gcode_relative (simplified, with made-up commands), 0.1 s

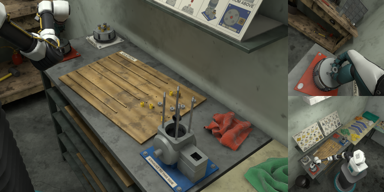R 540 -388 84, 4 1 -100, 96 26 4, 14, tips 16 32 124, 24 59 125, 7 61 125, -10 43 56, -22 41 51. Base. Camera -859 -412 759, 76 -23 -61, -29 -96 0

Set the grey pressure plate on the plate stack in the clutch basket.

G91 G1 X0.4 Y0.1 Z-0.8 A0.0 B0.0 C0.0 S0.0
